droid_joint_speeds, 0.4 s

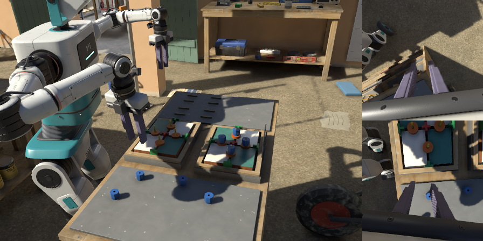R joints 93 79 -82 128 -81 89 -12, 356 -293 130, 8 14 -99, 88 -48 0, 38. L joints 103 82 -94 113 95 -97 -6, 377 411 126, 0 0 -100, 60 80 0, 29. Torso joints 368. Camera 556 -1146 659, -6 87 -48, 100 4 -4

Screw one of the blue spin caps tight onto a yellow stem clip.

[-0.17, 0.52, 0.01, -0.11, -0.10, 0.21, -2.24, 0.71, 0.00, 0.00, 0.00, 0.00, 0.00, 0.00, 0.00, 0.77, 0.000]
